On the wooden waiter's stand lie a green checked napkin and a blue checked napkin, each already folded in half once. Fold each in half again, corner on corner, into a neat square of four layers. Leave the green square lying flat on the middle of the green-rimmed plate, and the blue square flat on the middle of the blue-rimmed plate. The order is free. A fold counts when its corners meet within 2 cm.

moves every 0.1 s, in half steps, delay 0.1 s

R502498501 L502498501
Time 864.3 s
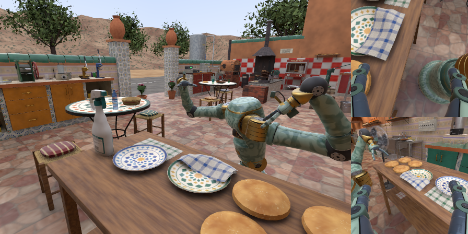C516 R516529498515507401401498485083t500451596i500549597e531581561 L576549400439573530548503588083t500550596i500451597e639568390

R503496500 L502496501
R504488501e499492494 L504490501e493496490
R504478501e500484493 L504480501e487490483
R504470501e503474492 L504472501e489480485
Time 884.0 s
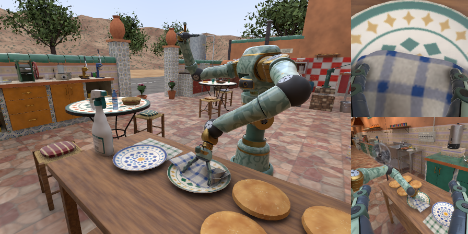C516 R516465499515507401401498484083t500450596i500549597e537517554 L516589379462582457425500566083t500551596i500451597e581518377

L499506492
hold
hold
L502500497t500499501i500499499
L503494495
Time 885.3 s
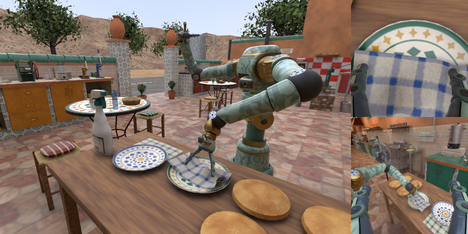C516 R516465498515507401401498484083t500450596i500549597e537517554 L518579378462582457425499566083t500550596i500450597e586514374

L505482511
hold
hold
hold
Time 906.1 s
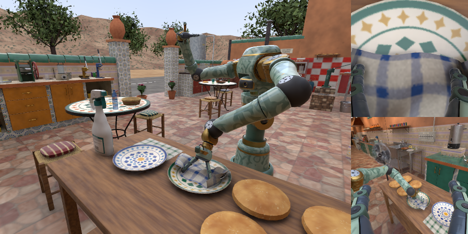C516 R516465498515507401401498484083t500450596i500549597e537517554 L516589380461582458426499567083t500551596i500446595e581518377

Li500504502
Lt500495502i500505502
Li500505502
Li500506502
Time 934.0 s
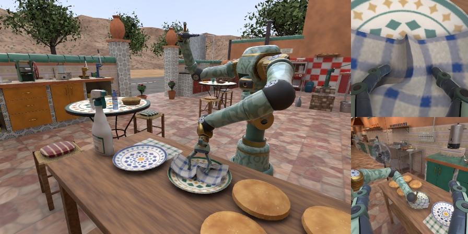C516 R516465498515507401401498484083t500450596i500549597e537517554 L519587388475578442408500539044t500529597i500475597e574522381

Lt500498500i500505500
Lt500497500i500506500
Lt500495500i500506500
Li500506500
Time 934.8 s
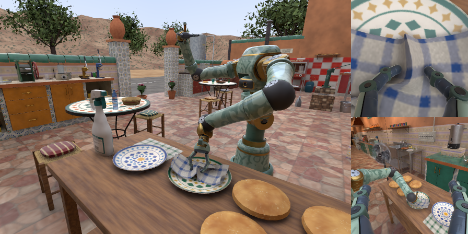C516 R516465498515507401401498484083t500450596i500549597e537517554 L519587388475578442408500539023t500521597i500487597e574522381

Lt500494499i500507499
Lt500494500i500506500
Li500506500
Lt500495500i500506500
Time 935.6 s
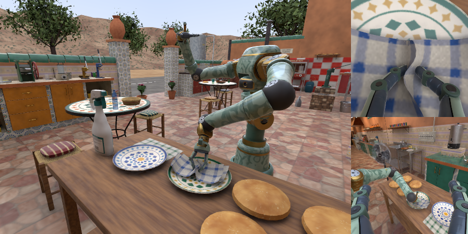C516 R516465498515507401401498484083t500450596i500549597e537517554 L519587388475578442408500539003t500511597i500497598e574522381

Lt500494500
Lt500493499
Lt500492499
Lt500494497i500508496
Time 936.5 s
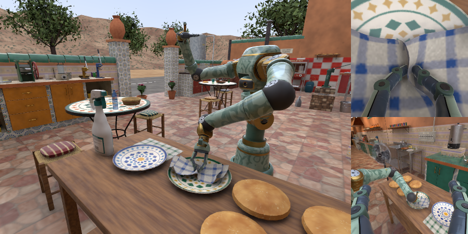C516 R516465498515507401401498484083t500450596i500549597e537517554 L519587388475578442408500539000t500508598i500497599e574522381

hold
L503488502
L503478502
L503474502
L502472504
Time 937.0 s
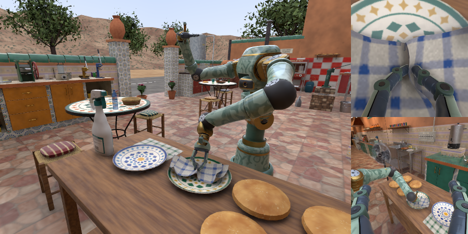C516 R516465498515507401401498484083t500450596i500549597e537517554 L519585388475578442408500539000t500508598i500497599e574521380

L502470504
L503472502
L503476502
L503480502
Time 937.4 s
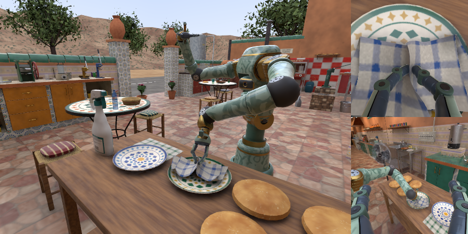C516 R516465498515507401401498484083t500450596i500549597e537517554 L519579389475578442408500539000t500508598i500497599e576519379

L503486502
L502494501
hold
hold
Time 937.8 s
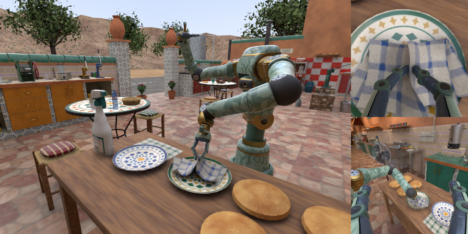C516 R516465498515507401401498484083t500450596i500549597e537517554 L519576389475578442408500539000t500508598i500497599e576518378

hold
L502498501
R502504501 L502496501
R502510501e497512498 Le497504500
R503514502e495518497 Le500510497
R503520502e495522497 Le501514496
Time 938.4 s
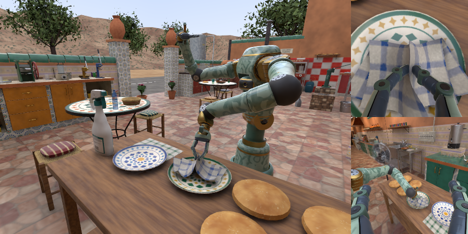C516 R516467498515507401401498484083t500450596i500549597e537518554 L519576389475578442408500539000t500508598i500497599e576518378

R503524500e495526497 Le501516496
R503528500e495532497 L502496501e501520496
R502532501e494536498 Le503524495
R503536502e494540498 Le503528495
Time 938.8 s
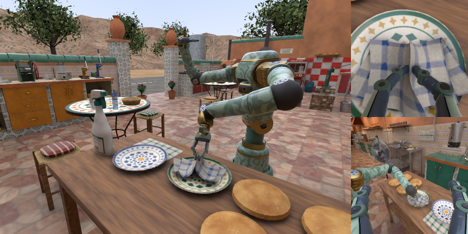C516 R516472498515507401401498485083t500450596i500549597e536524554 L519576389475578442408500539000t500508598i500497599e577521377

R503538502e494542498 Le503528495
R502540501e496544499 Le501528496
R502542501e496544499 Le501528496
R504542501e496544499 Le501528496
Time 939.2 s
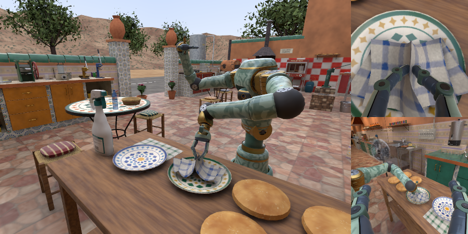C516 R516481498515507401401498485083t500450596i500549597e535534554 L519576389475578442408500539000t500508598i500497599e578527376

R504540501e496544499 Le500530497
R502538501e494542498 Le500530497
R502536501e494540498 Le498528496
R503532502e493538500 Le497528498
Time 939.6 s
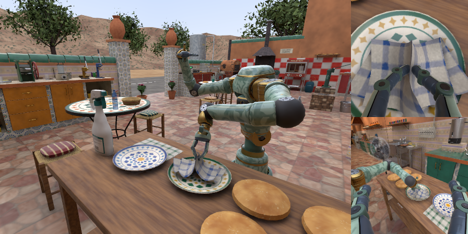C516 R516490498515507401401498485083t500450596i500549597e534543554 L519576389475578442408500539000t500508598i500497599e579534375

R503528502e491532499 L502500501e497528498
R504524501e494528498 Le496524499
R504518501e497522498 Le496518499
R504514501e497516498 Le496512499
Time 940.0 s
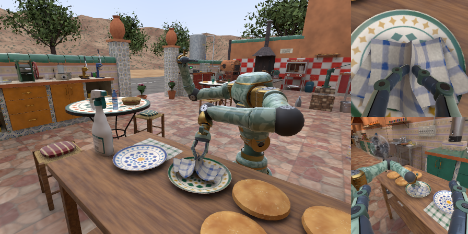C516 R516497498515507401401498484083t500450596i500549597e533550554 L519576389475578442408500539000t500508598i500497599e579539374

R503510502e497512498
hold
hold
hold
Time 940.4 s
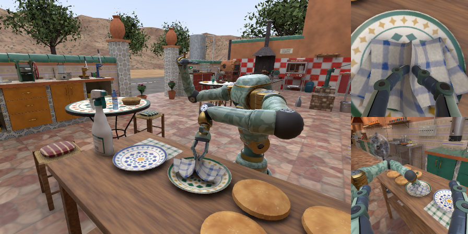C516 R516499498515507401401498484083t500450596i500549597e533553554 L519576389475578442408500539000t500508598i500497599e579541374

hold
hold
L493500490500502500500
L482502477500506500500
L477502471500508500500
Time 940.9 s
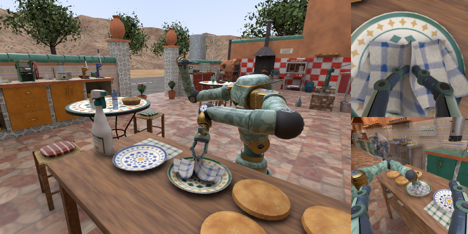C516 R516499498515507401401498484083t500450596i500549597e533553554 L518577387475578442408500540000t500508598i500497599e579541374

L475500470500508500500
L473500469499510502500
L473500469499510502500
L473500469500508500500
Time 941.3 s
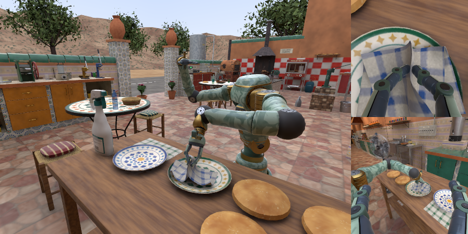C516 R516499498515507401401498484083t500450596i500549597e533553554 L512577380471578444411500546000t500508598i500497599e580541374

L472500470500510500500
L472500470499510502500
L472500470499510502500
L472500470499510502500
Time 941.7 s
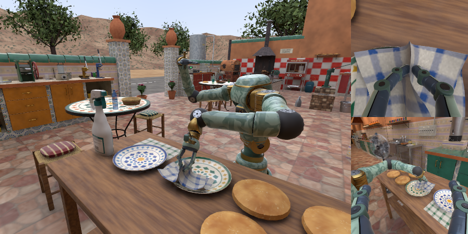C516 R516499498515507401401498484083t500450596i500549597e533553554 L505577373467577446415500552000t500508598i500497599e579541374

L472500470499508502500
L473502469497508500500
L472504470497508500500
L472506470499508502500
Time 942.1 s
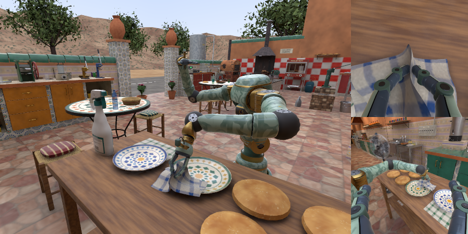C516 R516499498515507401401498484083t500450596i500549597e533553554 L499578366463577447418500558000t500508598i500497599e577542375

L474508471500508500500
L474510471500506500500
L474512471500504500500
L474512471500504500500
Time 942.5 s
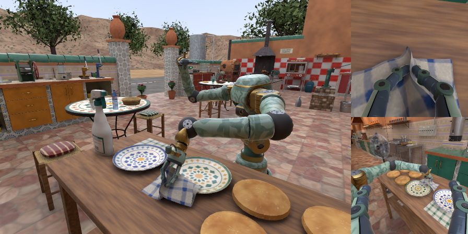C516 R516499498515507401401498484083t500450596i500549597e533553554 L492581360460577449421500562000t500508598i500497599e573543376

L475512473500504500500
L475512473
L475512473499502502500
L479510478
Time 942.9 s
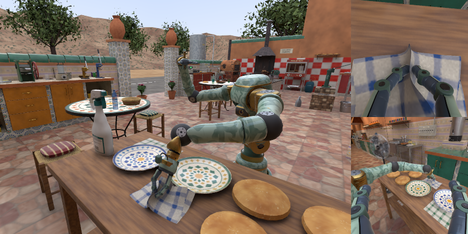C516 R516499498515507401401498484083t500450596i500549597e533553554 L486584353459577450423500564000t500508598i500497599e568544379

L487508483
L494504491
hold
hold
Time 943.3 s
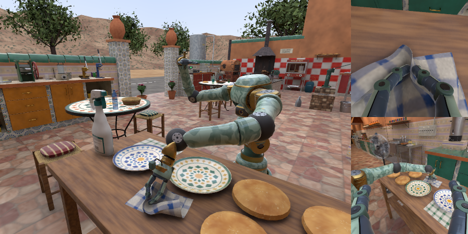C516 R516499498515507401401498484083t500450596i500549597e533553554 L483586350459576450423500564000t500508598i500497599e564545381

hold
L502502501t500485492i500521486
L502506501t500494495i500509493
L503510502504500498500t500504498i500494497
L505512503505500496500t500508499i500488498
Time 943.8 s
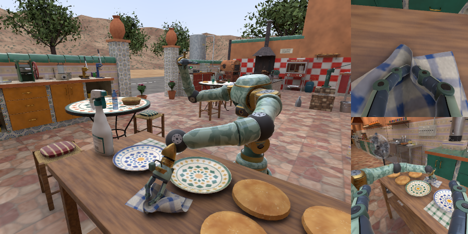C516 R516499498515507401401498484083t500450596i500549597e533553554 L483587350459577451423500564000t500508597i500497598e563546381

L504514505504502498500t500509500i500486499
L504514505t500506500i500487500
L503510502501500498500t500502500i500490500
L504506501t500505500i500486500
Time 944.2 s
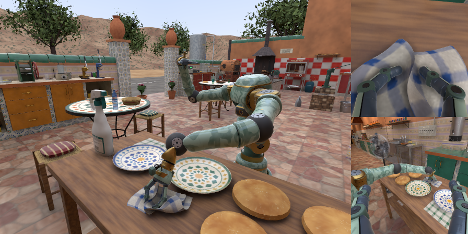C516 R516499498515507401401498484083t500450596i500549597e533553554 L483590350460579453424499565018t500516596i500487595e563547381

L504506501t500520500i500472499
R503498500 Lt500535498i500457495
Lt500542494i500451490
Lt500534493i500460488
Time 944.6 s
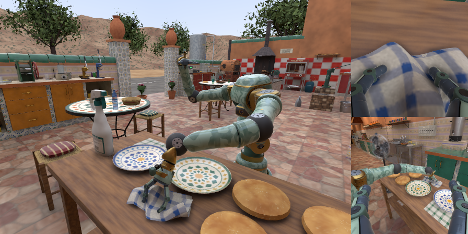C516 R516499498515507401401498484083t500450596i500549597e533553554 L484590350460579453423500564061t500533597i500462596e563547382

Li500480491
Lt500505498i500503503
Lt500498501i500515510
Lt500495503i500517510
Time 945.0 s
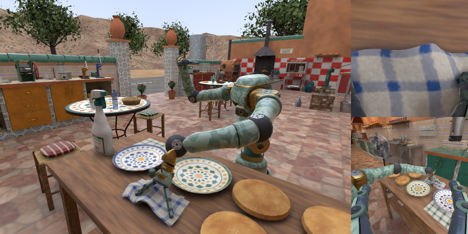C516 R516499498515507401401498484083t500450596i500549597e533553554 L484591350460579453423500564083t500560590i500435588e563547382

Lt500493504i500513507
Lt500493504i500512505
Lt500493504i500512505
Lt500493504i500512505
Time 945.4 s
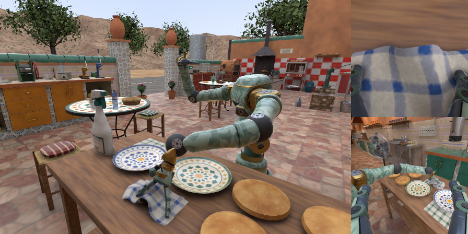C516 R516499498515507401401498484083t500450596i500549597e533553554 L484590350461579453423500564083t500555594i500445594e563547382

Lt500493504i500512505
Lt500493503
Lt500493503i500511504
Lt500493503i500511504
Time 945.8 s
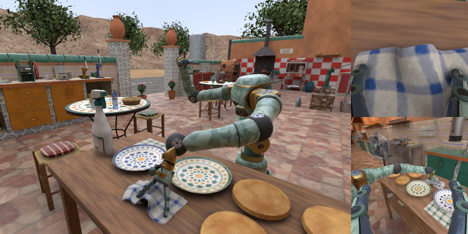C516 R516499498515507401401498484083t500450596i500549597e533553554 L484590351460579453423500564083t500552596i500449596e563547382

hold
Lt500493502
hold
hold
Li500510503
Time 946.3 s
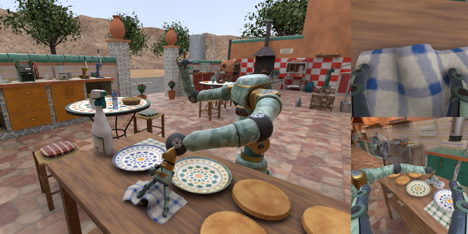C516 R516499498515507401401498484083t500450596i500549597e533553554 L484590351460579453423500564083t500549597i500451597e563547382

hold
hold
Lt500496501
Lt500497501i500509503
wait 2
L500500500t500498501i500508503
L500492500
L503476500
L503460502t500501500i500503501
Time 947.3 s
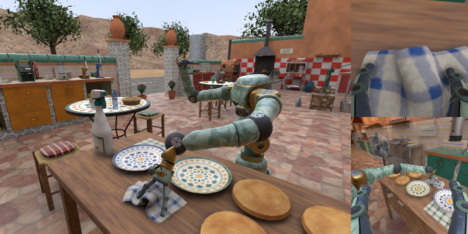C516 R516499498515507401401498484083t500450596i500549597e533553554 L483589350461579453423500564079t500547597i500457599e562547382

L506450509t500503499i500495498
L507450517504500498500i500493497
L507456527505500496500
L508466533506500495500i500496499e497480500
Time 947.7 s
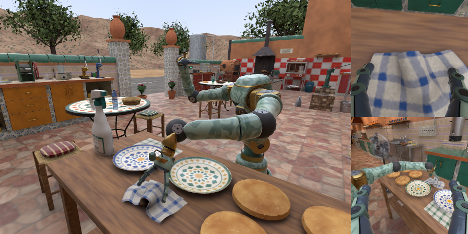C516 R516499498515507401401498484083t500450596i500549597e533553554 L484579353461580455423500564083t500549597i500454598e564543380

L509476529
L508482520502500497500i500499500
L505490511
hold
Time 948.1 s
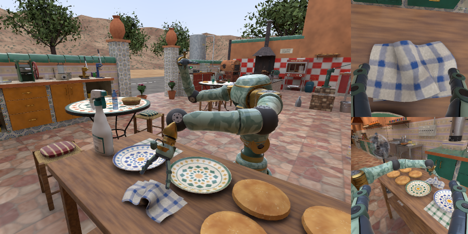C516 R516499498515507401401498484083t500450596i500549597e533553554 L485575358464583457423500564083t500550596i500451597e565540380

hold
L506502492499498502500t500496500i500506500
L507504483499496502500t500488500i500512500
L509504477499494502500t500488500
L507504476498494503500t500490499i500510499
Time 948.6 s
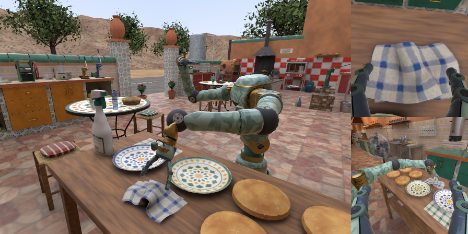C516 R516499498515507401401498484083t500450596i500549597e533553554 L486575356464582456423500563077t500545597i500457598e565540380

L509504477496496502500t500493500i500510500
L509504477496496502500t500495500i500511500
L509504477496494502500t500495500i500512500
L509504477496494502500t500495500i500511500
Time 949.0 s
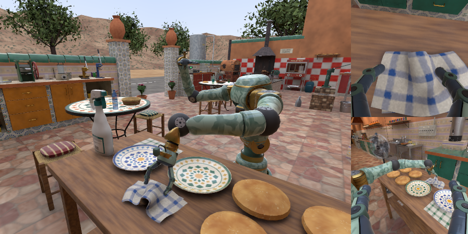C516 R516499498515507401401498484083t500450596i500549597e533553554 L487576350464581453420500560053t500534597i500469597e566541379

L509504477498496503500t500494500i500512500
L509504477498496503500t500493500i500512500
L508508479496496502500t500492500i500506500
L507510480496496502500t500488500i500505500
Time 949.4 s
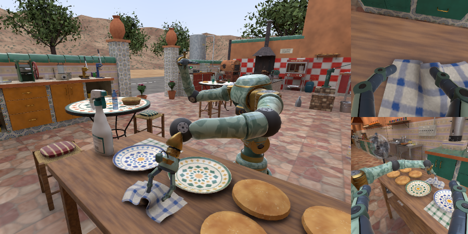C516 R516499498515507401401498484083t500450596i500549597e533553554 L489578345465579450418500557033t500527597i500482597e566542379

L507516487499496502500t500488500
L503520495t500491498i500516494
L503524500t500496500i500501500
L503522502
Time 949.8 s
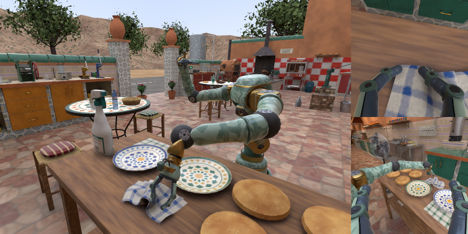C516 R516499498515507401401498484083t500450596i500549597e533553554 L490582342465578448417500555014t500514596i500489597e566543379

L502516504i500494502
L500512503
L500510503
L503508502
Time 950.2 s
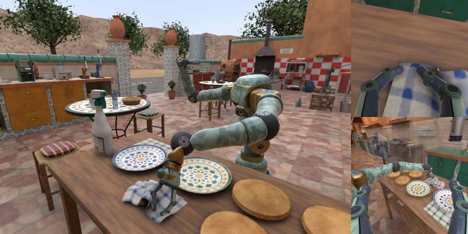C516 R516499498515507401401498484083t500450596i500549597e533553554 L489586342465578448417500555013t500513597i500488597e566545380

L503508502
L503508502
L502508501
L502506501
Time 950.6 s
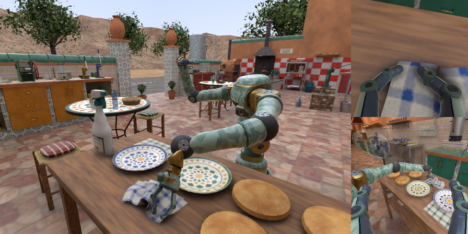C516 R516499498515507401401498484083t500450596i500549597e533553554 L490589342465578448417500555014t500513597i500488597e566545380

L503504502
hold
hold
L502500501
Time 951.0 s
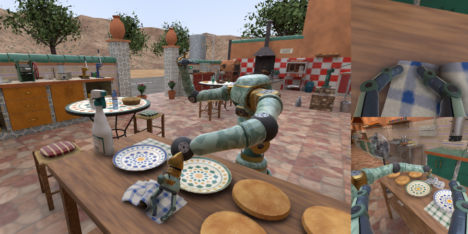C516 R516499498515507401401498484083t500450596i500549597e533553554 L489590342465578448417500555013t500513596i500488597e565546380

Li500499500
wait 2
L502502501
L504504501
L510504497
L514504490
L520504485i500499501
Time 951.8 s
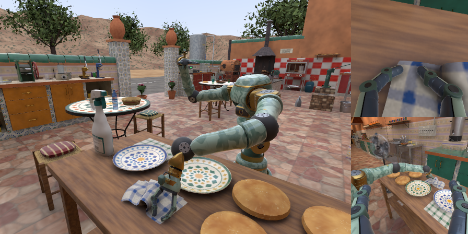C516 R516499498515507401401498484083t500450596i500549597e533553554 L490590341465578448417499555015t500514597i500488596e566546380

L523504482
L524504480t500498499
L524506480t500497499i500498501
L525506479
